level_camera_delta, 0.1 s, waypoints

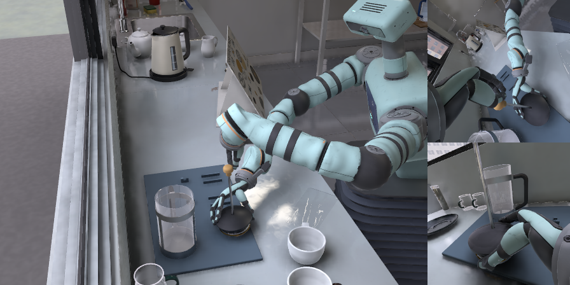R 36 849 987, 9 55 -83, -98 -8 -16, 81, tips 13 -11 102, 18 88 105, 3 89 105. L 38 675 989, 0 100 0, 15 0 -99, 0, tips 14 -37 101, 19 -47 104, 5 -47 103. Base. Camera 889, -1 52 85, 100 2 0

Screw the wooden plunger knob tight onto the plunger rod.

R501500500500500500492t498502500i498496501m501496500 L499500500501500499503t499504502i500499501m500500501 B500500500
